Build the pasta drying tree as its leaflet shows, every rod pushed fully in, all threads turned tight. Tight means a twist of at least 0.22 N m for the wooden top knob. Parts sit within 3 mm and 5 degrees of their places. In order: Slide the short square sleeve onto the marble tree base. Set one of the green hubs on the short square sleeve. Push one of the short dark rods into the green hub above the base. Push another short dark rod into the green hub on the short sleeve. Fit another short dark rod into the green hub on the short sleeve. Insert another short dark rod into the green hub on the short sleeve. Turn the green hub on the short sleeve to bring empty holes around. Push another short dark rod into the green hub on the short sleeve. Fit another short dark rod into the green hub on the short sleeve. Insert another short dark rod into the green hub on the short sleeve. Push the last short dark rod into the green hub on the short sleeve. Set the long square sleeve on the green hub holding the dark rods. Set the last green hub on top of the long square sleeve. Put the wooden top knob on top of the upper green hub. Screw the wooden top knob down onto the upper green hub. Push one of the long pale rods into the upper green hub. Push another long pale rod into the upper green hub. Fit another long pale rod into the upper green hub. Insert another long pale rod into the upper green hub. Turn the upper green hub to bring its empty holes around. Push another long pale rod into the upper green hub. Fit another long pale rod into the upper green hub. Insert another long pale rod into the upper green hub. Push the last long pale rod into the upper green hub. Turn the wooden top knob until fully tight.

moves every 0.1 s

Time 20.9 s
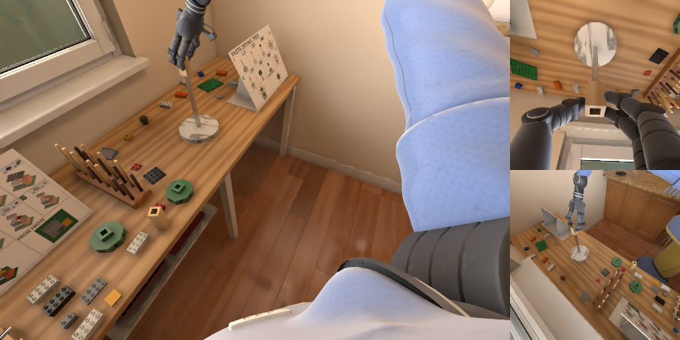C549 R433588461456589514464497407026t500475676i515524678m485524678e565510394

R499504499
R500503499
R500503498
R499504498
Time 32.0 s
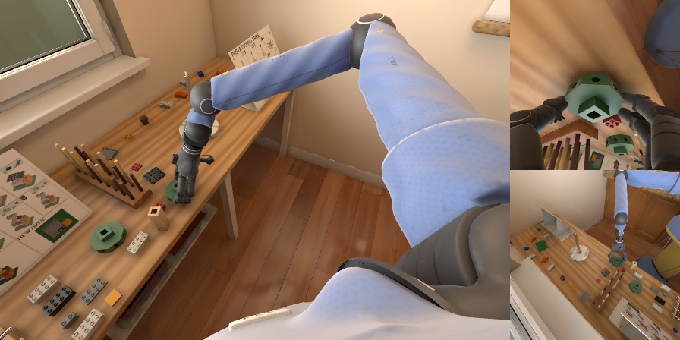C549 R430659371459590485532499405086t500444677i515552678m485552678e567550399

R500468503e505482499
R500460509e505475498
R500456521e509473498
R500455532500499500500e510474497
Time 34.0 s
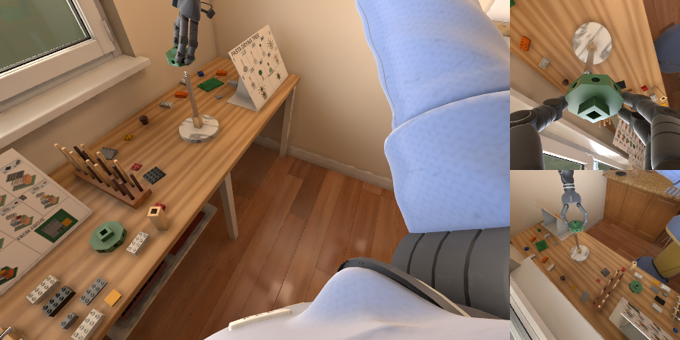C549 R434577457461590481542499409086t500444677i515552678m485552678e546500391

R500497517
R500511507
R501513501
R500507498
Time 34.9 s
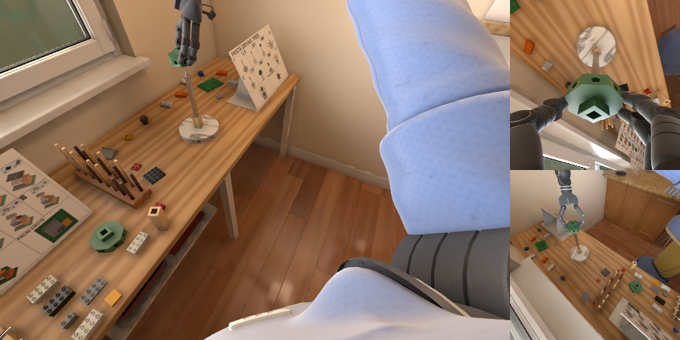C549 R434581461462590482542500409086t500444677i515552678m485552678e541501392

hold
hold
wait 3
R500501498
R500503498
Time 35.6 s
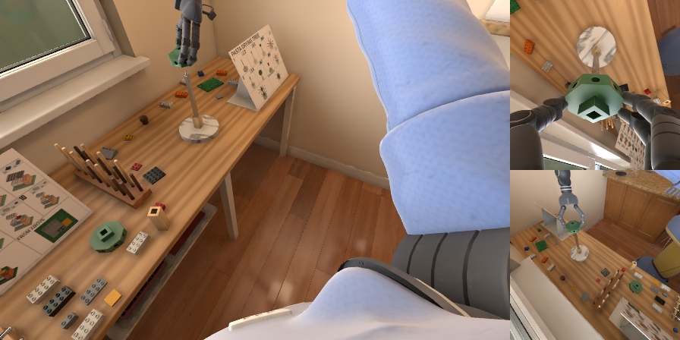C549 R434581461462591482542500409086t500444677i515552678m485552678e541501392

R499504498500500501500
R499504498
R500504498
R499504498499501500500
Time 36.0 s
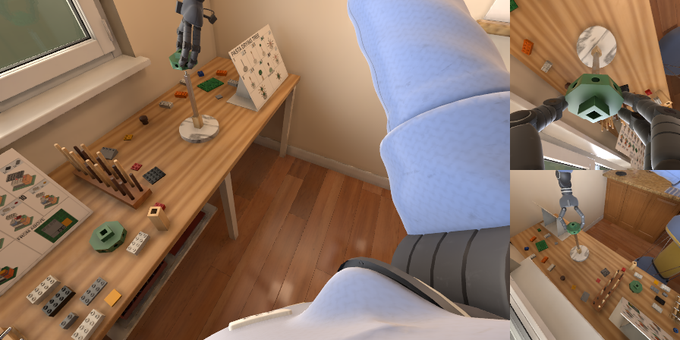C549 R434584461461590482542500409086t500444677i515552678m485552678e542503392

R499504498
R499504498
R499504498
R500504498500500501500e497504502
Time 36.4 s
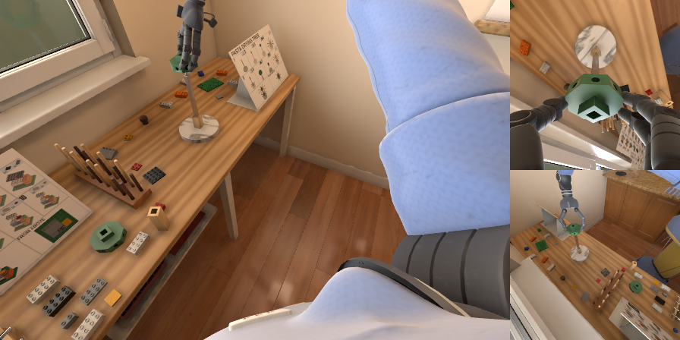C549 R434587461461590481541499409086t500444677i515552678m485552678e542505393

R500504498
R500503498
R500504499500501500500
R500504499
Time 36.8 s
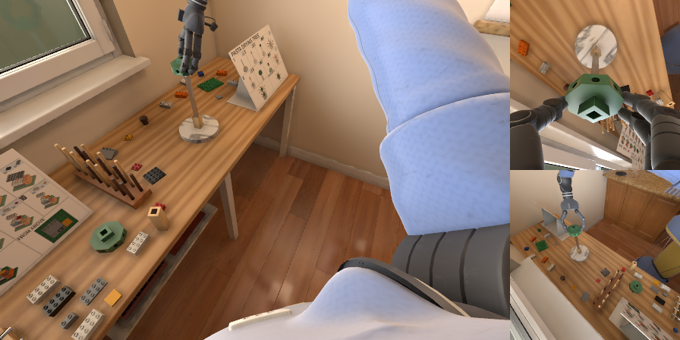C549 R433589461460590481541499409086t500444677i515552678m485552678e544506393

R500504498
R499504498
R499504498
R500504498
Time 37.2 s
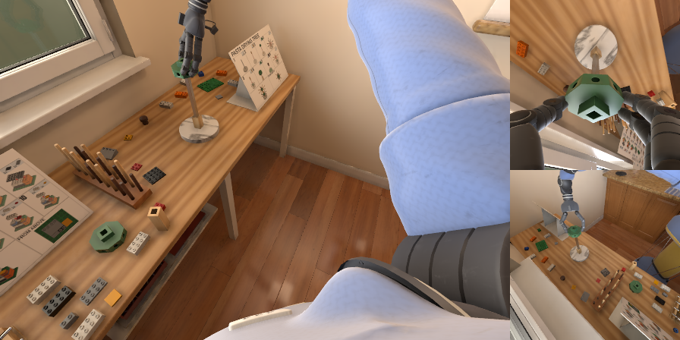C549 R433592461460590481541499409086t500444677i515552678m485552678e544508394

R500503498
R500503498
R499503498
R499503499
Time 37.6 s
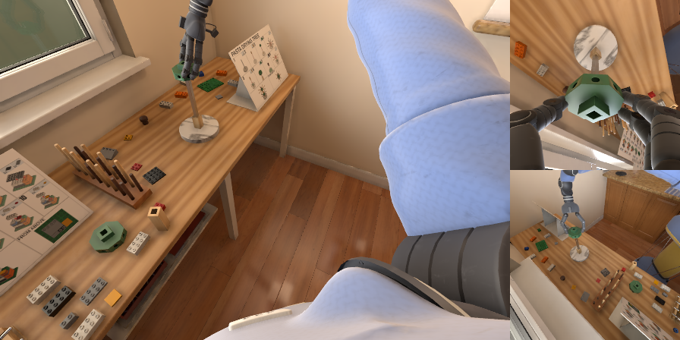C549 R434594461460590481541499409086t500444677i515552678m485552678e544509394

R500503499
R500504498
R500504498
R500504499
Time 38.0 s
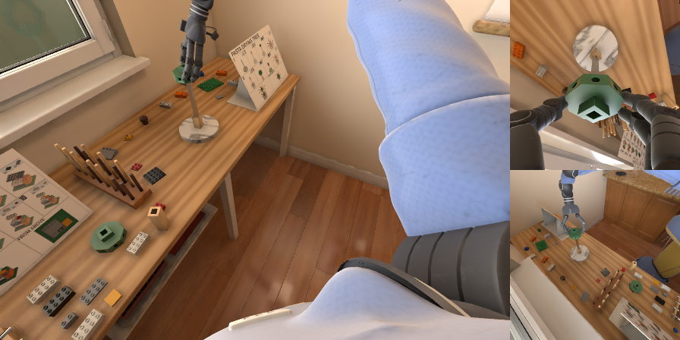C549 R434596461460590481541499409086t500444677i515552678m485552678e545510395

R499503499
R499502498
hold
hold
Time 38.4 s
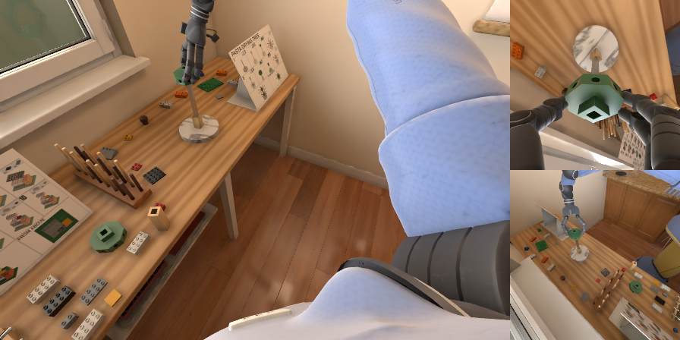C549 R434598461460590481541499409086t500444677i515552678m485552678e545511395

hold
hold
hold
R500498499i500478497m500485499
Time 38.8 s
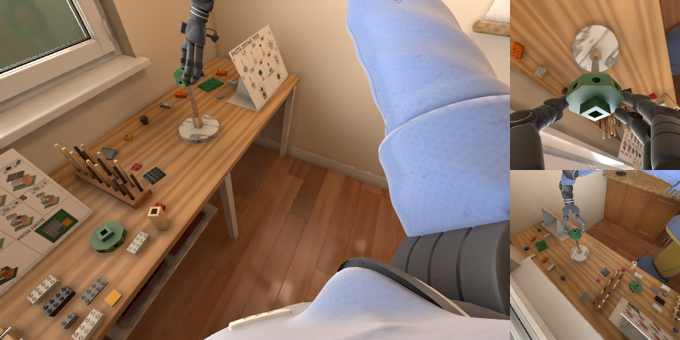C549 R433598461460590481541499409082t500445676i515553678m485546677e545511395

Ri500477496m500490499
hold
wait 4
R500502498i500479498m500487499
R500509498
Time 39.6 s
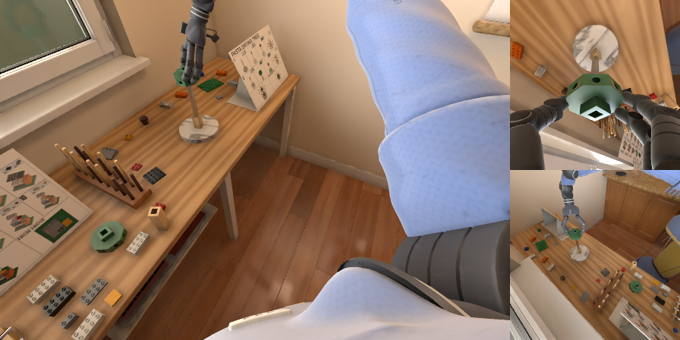C549 R433598461460589481541499409082t500445676i515553678m485546677e545511395

R500519498500500500500
R499533499
R499548499
R499566500502500498500
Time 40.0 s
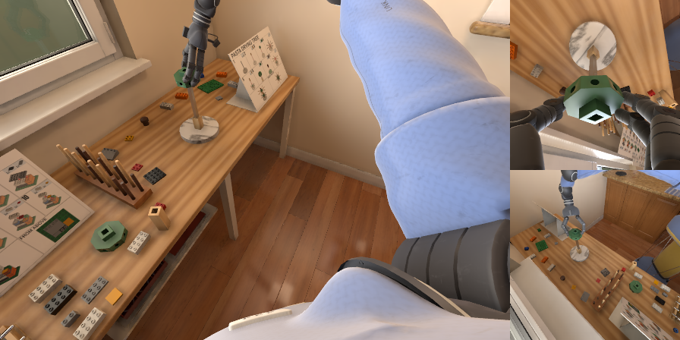C549 R433600463458588477540495408081t500446676i515552678m485546674e542515398

R498502502500500500500
hold
hold
hold
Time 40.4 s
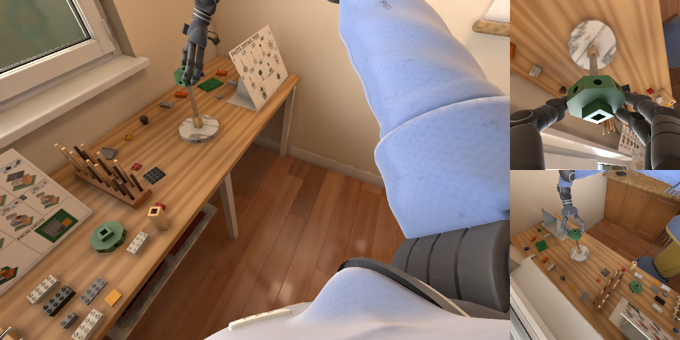C549 R433599462457587475540493409080t500449676i515555679m485548677e541514396

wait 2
R499501498
R499500498
hold
R500499498
hold
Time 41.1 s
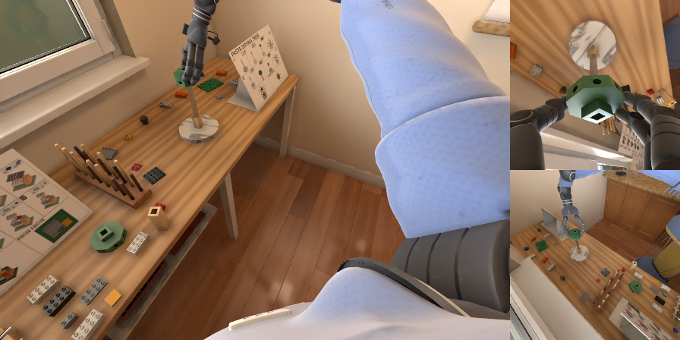C549 R433599461458587475540494409080t500448676i515554679m485547677e542514396

R500499499500500500500
R499499499498500500500
R499499499497499500500
R499499500497499499500
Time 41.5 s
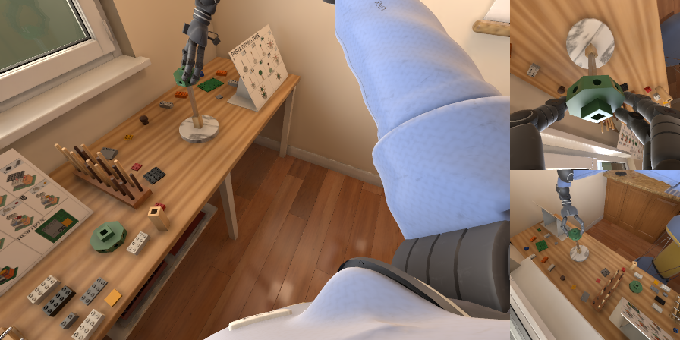C549 R433599461457586472540490409080t500448676i515554679m485547678e539514395

R499498500497500499500
R499498500497500500500
R500498500497499500500
R500498499497499500500
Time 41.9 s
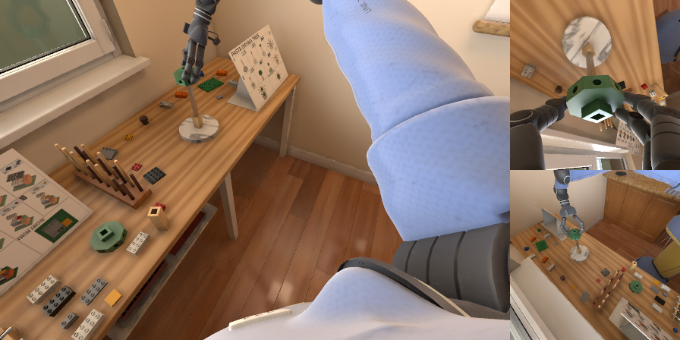C549 R433599462458585467541485410080t500448676i515554679m485547678e532514395

R499498498499500500500
R500498498
hold
hold
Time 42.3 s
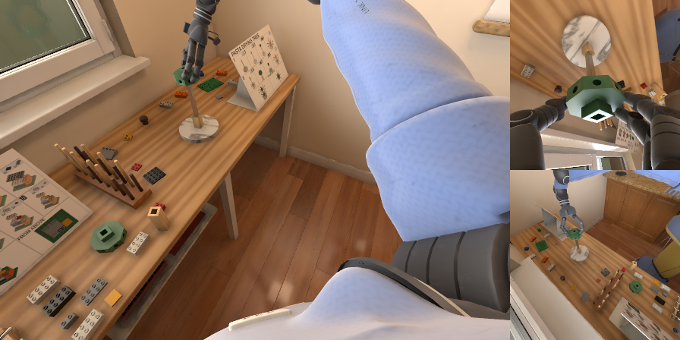C549 R433599462458584466541484410080t500448676i515554679m485547678e531514395

R499499498499500500500
R500501498498500502500
R500503498
R500504498
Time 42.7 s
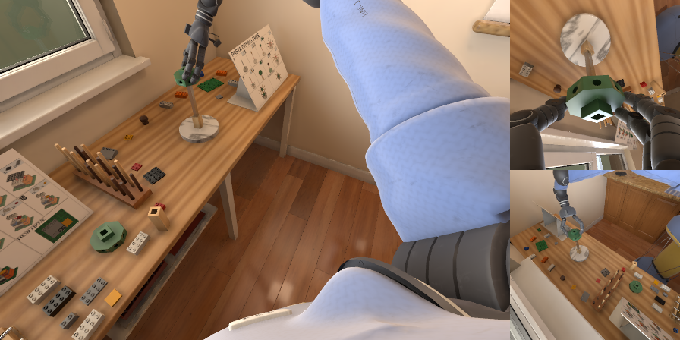C549 R433600462456583464541483411080t500448676i515554679m485547678e531516395

R499504498
R499504498
R499504498
R500505498
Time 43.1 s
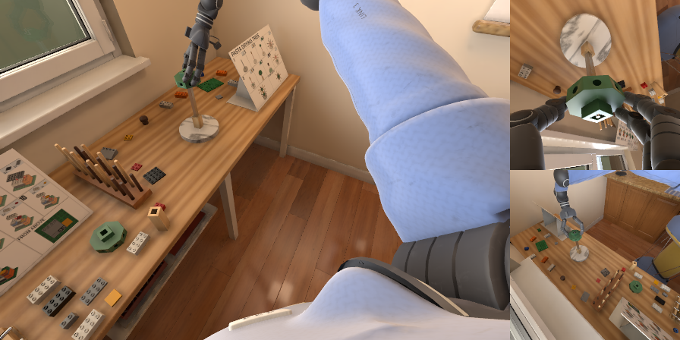C549 R433602462456583464541483410080t500448676i515554679m485547678e531517395

R500505498
R499505498
R499504498
R500497498
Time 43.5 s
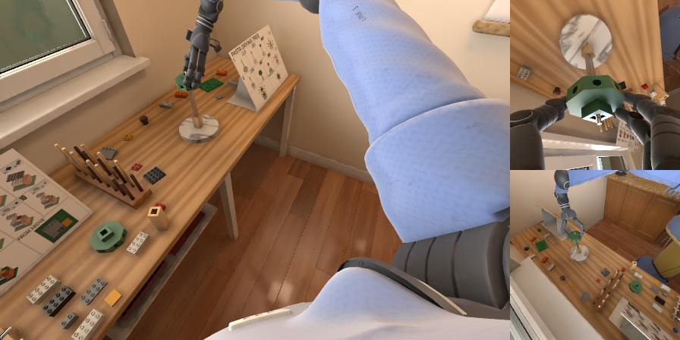C549 R433605462456583464541483410080t500448676i515554679m485547678e532519396

hold
hold
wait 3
R499499498
R499505498
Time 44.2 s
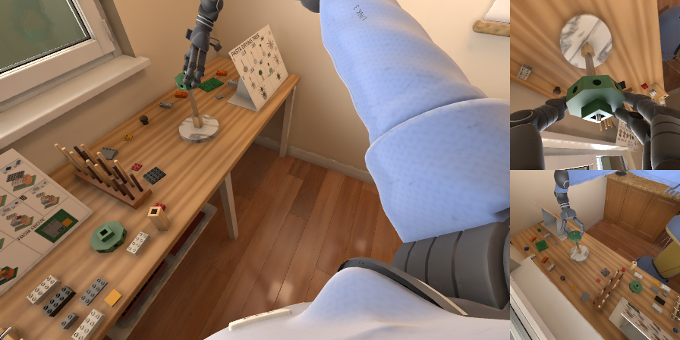C549 R433604462456583464541483410080t500448676i515554679m485547678e532518396

R499512498
R499520498
R500524498
R500525498
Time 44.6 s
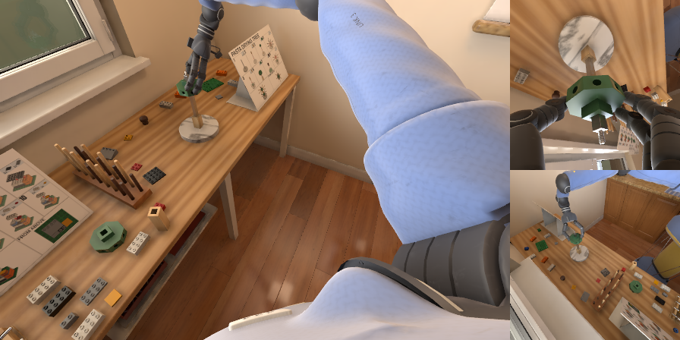C549 R433612462457583464541483411080t500448676i515554679m485547678e532523397

R500525498
R499524498500500500500
R499524498
R500525498
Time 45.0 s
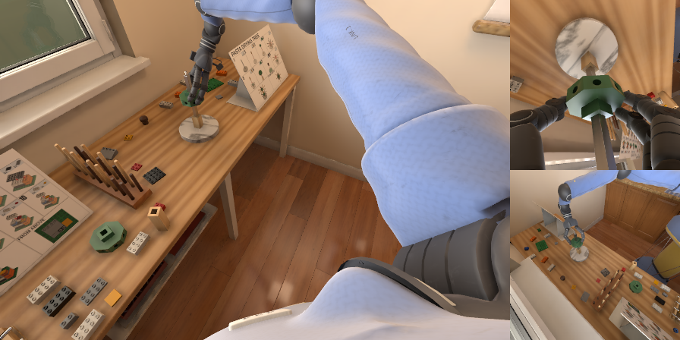C549 R433624462457583464541483411080t500448676i515554679m485547678e532530398

R500525498
R500525498
R499524498
R499522498
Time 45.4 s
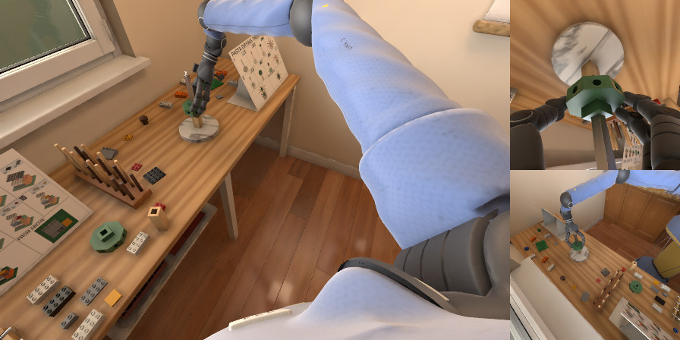C549 R433635462457583464541483411080t500448676i515554679m485547678e531537398

R500519498
R500514498
R500508498
R499502498
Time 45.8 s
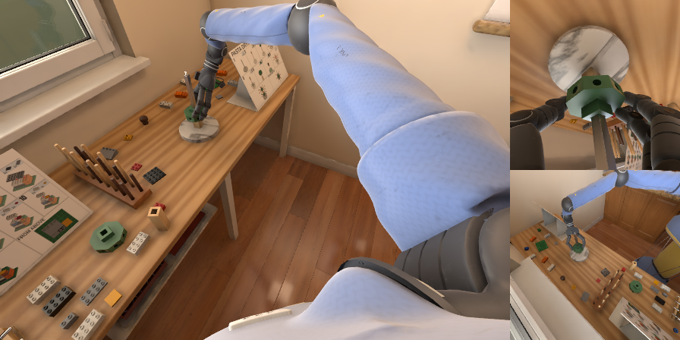C549 R433642462456583464541483411080t500448676i515554679m485547678e531541399

R500502498
hold
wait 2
R499504498
R499505498
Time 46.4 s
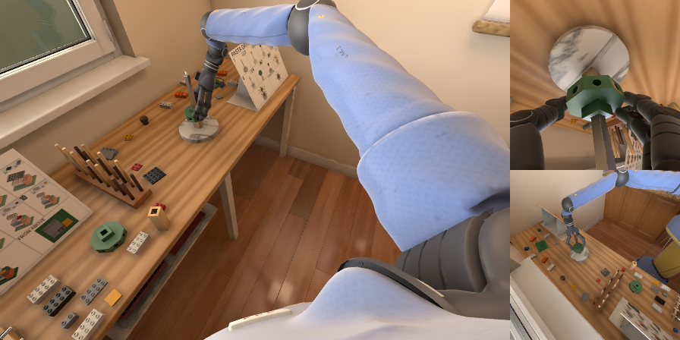C549 R433642463456582464541483411080t500449676i515554679m485547678e531541399

R500506498
hold
hold
R500499499500500500500
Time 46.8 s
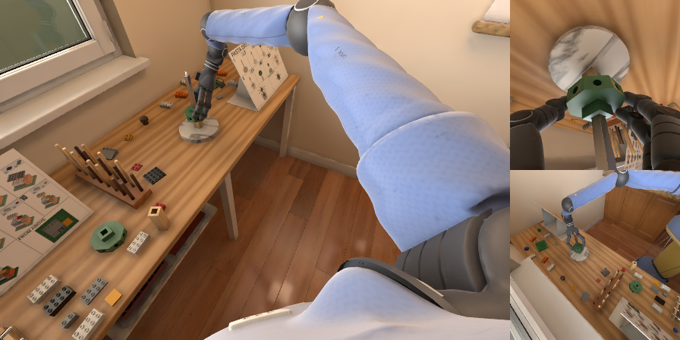C549 R433642463456582464542483411080t500449676i515555679m485548678e530542399

hold
hold
hold
R500497498
hold
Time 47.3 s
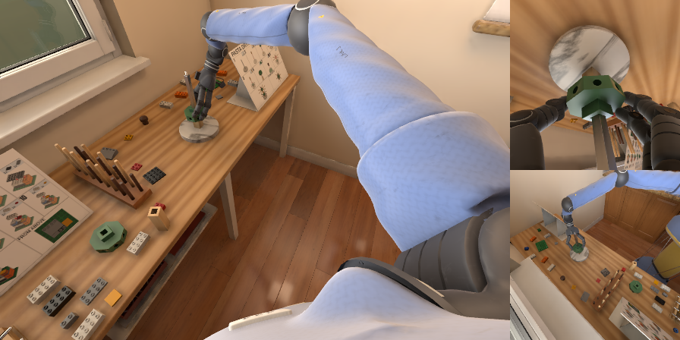C549 R433642463456582464542483411080t500449676i515555679m485547678e531541399

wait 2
R500498498
Rt500510499i500488499m500493499
Rt500501500i500500501m500501500
Rt500499500i500502500m500502500
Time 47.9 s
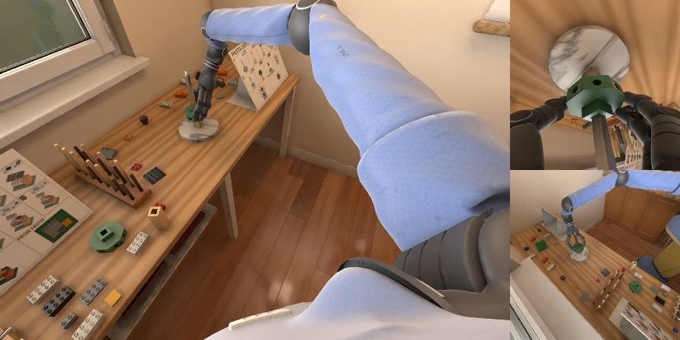C549 R433641462456582464542483411082t500448676i515556679m485548678e531541399

Rt500497500i500503500m500503500
Rt500496500i500503500m500504500
Rt500491500i500507500m500511500
Rt500489500i500510499m500514500
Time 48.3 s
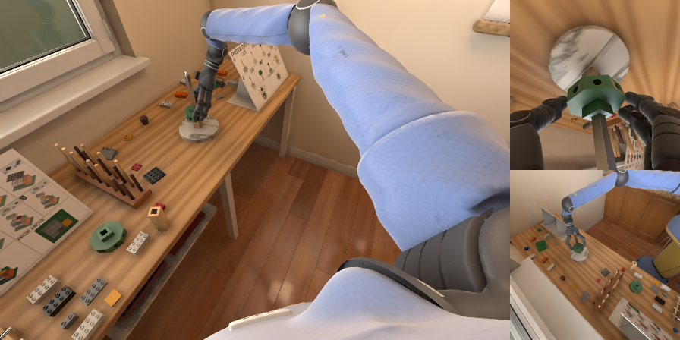C549 R433641462456582464542483411095t500441676i515562679m485555678e531541399

Ri500506499
Ri500501499
hold
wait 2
R501499499
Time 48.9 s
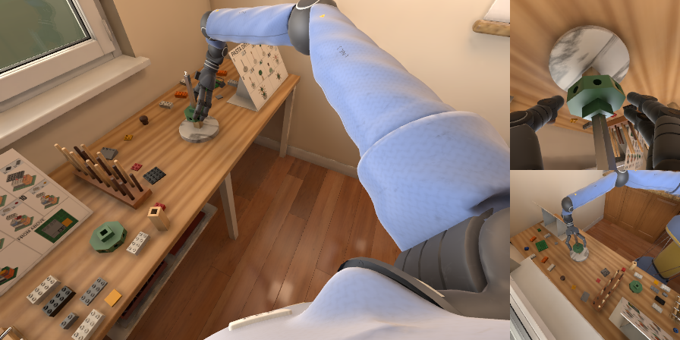C549 R433641462456582464542483411107t500435676i515564678m485563678e531541399

R504498501
R507493504500500499500
R511486507
R512480508
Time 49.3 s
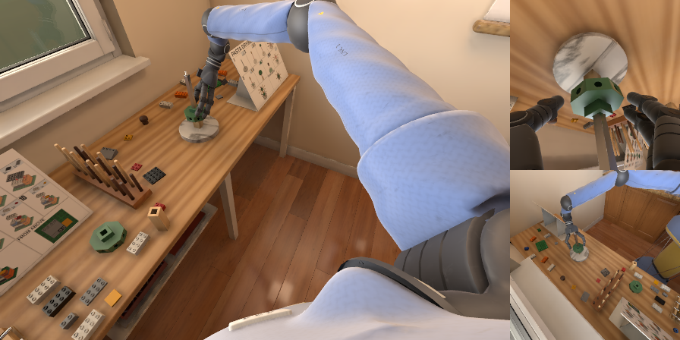C549 R436639465456582464542483411107t500435676i515564678m485563678e531539398

R514479509
R510483507
R504492502
R500498498
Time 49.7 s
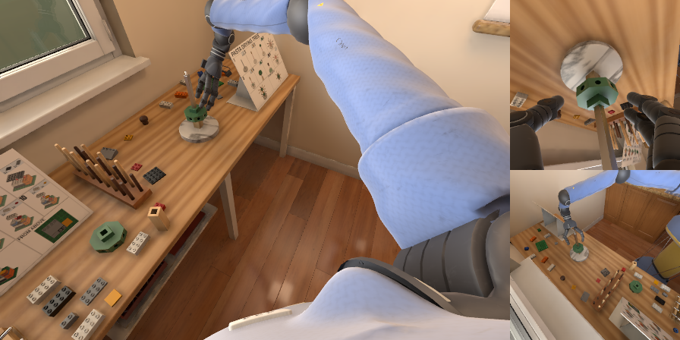C549 R441632468456582464541483411107t500435676i515564678m485563678e530535398

hold
hold
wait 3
R501499497
hold
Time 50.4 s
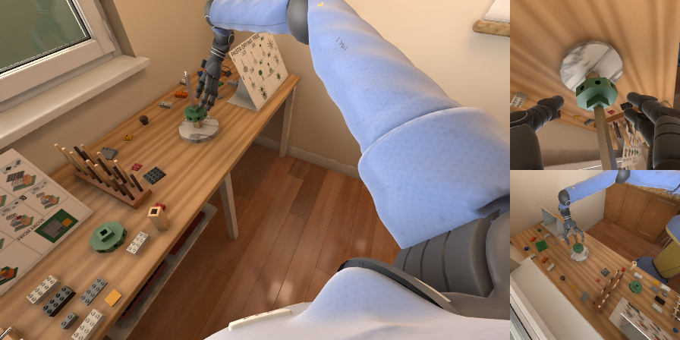C549 R441633468457583464542483411107t500435676i515564678m485563678e530535398

R500499498
hold
R500498498t500507500i500495500m500496500
R504492502t500515500i500488500m500488500
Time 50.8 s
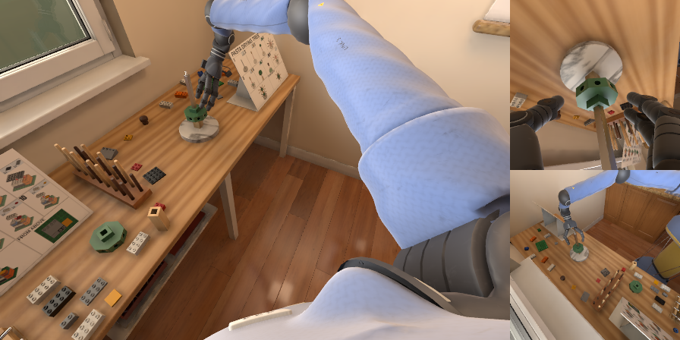C549 R441633468457582464542483411106t500435676i515564678m485563678e530535398

R509486503i500488500m500488500
R515480493t500507500i500488500m500488500
R519477479500501499500t500502500i500488500m500488500
R520474467499503499500t500502500i500488500m500488500
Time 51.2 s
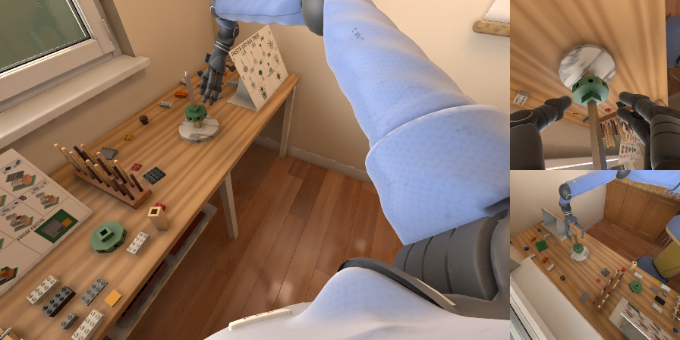C549 R446627467457583464541483411080t500448676i515550678m485550678e541529398

R517471458498504499500t500509500i500488500m500488500
R513469452498505498500t500512500i500488500m500488500
R506469448497506497500t500512500i500488500m500488500
R497469447496508496500t500512500i500488500m500488500
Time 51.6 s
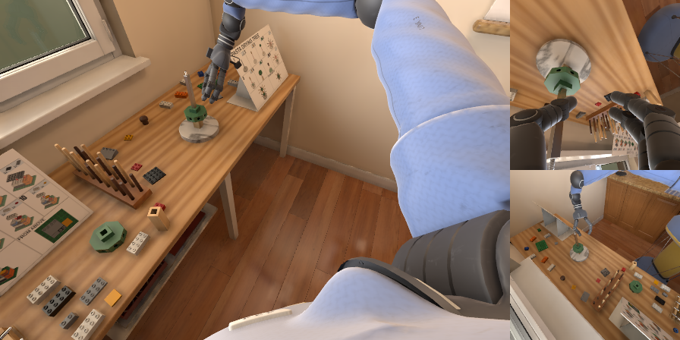C549 R452612446456583467533480408052t500459676i515534678m485534678e568526397

R488471447495510496500t500512500i500488500m500488500
R476477448495511496500t500512500i500489500m500489500e510500498
R466483451495510496500t500512500i500495500m500495500
R460488453496509496500t500501500i500499500m500499500
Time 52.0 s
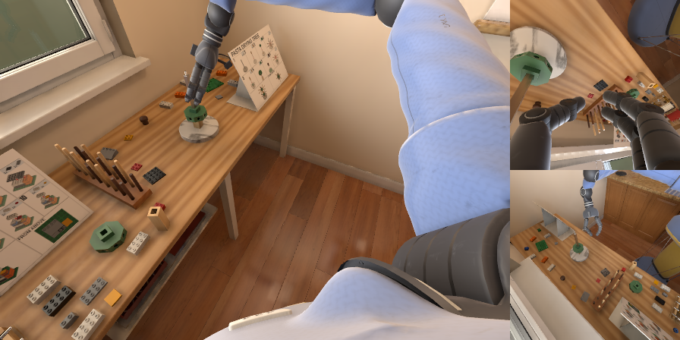C549 R442602425456584469516474405025t500474676i515522678m485521678e575525396

R459493454496509497500t500506498i500494498m500494498
R459495454496508497500t500501500i500499500m500499500
R460496454497508498500t500508498i500495498m500495498e477506504
R459499453497508498500t500513496i500492497m500492497
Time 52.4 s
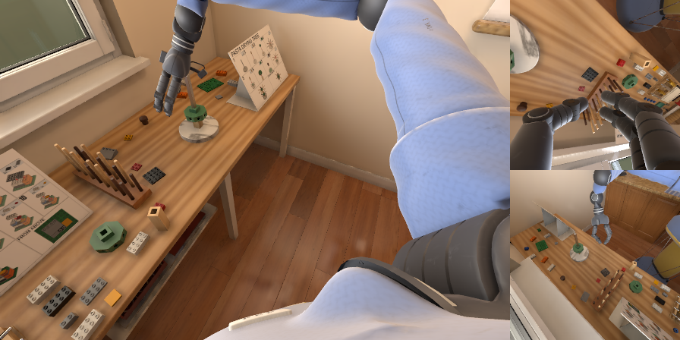C549 R427600408457585470504469405020t500477676i515519677m485519677e566527397

R460500453497507498500t500499501i500500501m500501501
R461503452498507498500t500498501i500501501m500501501
R462505452498506499500t500494503i500505502m500505502e471509503
R464508454498506499500
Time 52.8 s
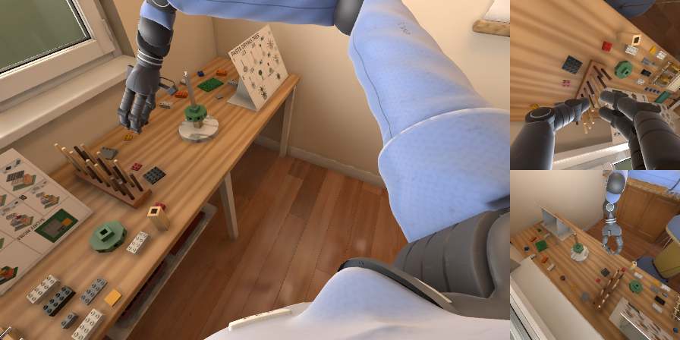C549 R410601388457586473491466406014t500480675i515517677m485517677e553530399

R467510457498505499500i500502501
R475517466498504499500
R483523477
R491523488
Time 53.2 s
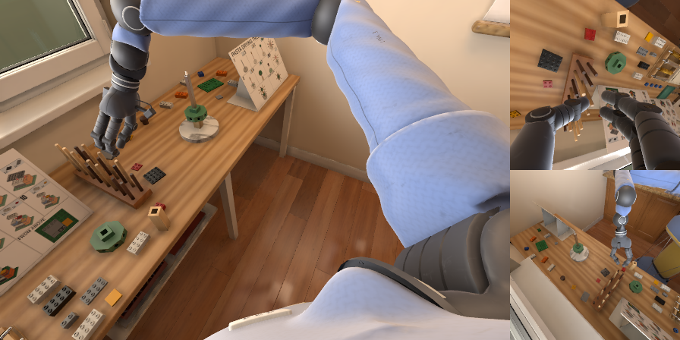C549 R397610371457586473484463408018t500479676i515520678m485519678e542536400

R497520494
R499512498
R500507499500501500500
hold
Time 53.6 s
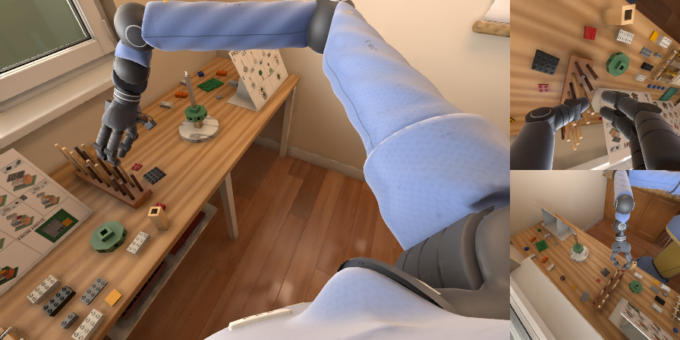C549 R396616370456586473484463408018t500479677i515520678m485519678e540541400

hold
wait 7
R499499499
hold
hold
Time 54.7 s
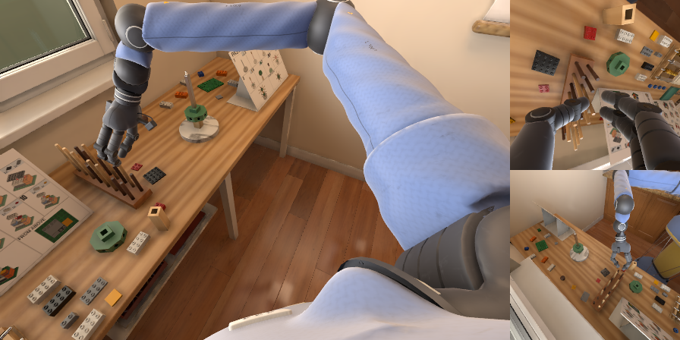C549 R396616370456586473484463409018t500479677i515520678m485519678e541541400

R499507500e500501500
R499515501e501507501
R500523501
R500528500
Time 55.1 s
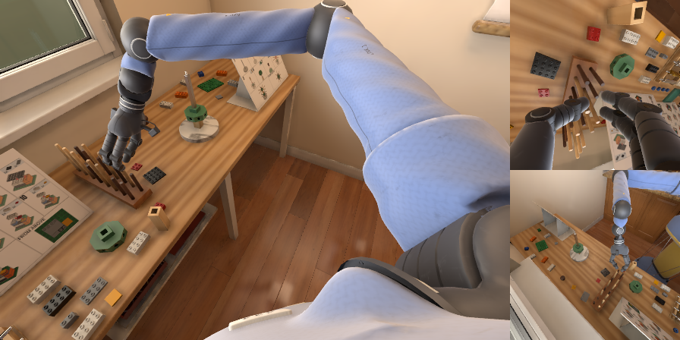C549 R396624371456586473484463409018t500479677i515520678m485519678e540543400

R500530499
R500528499
R500522499
R500516499
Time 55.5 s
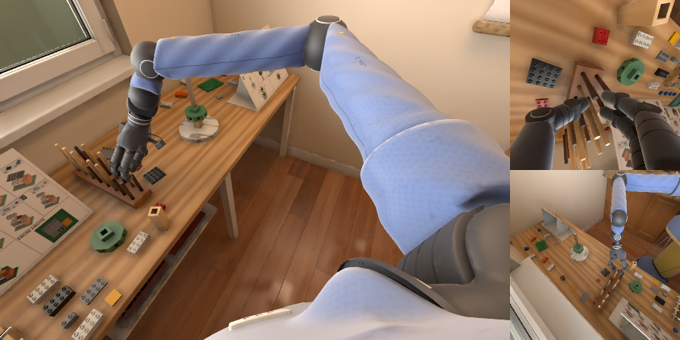C549 R396635371456586473484463409018t500479677i515520678m485519678e540551400

R499509498
R499505498
hold
hold
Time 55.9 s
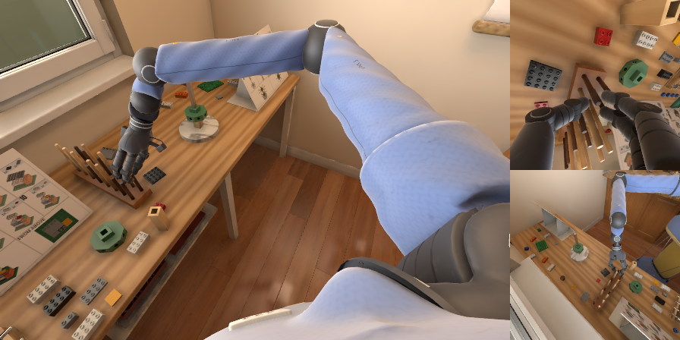C549 R396638371456586473484463409018t500479677i515520678m485519678e540553400

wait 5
Rt500505500i500495500m500496500
hold
Rt500505500i500495500m500496500
Rt500505500i500494500m500496500
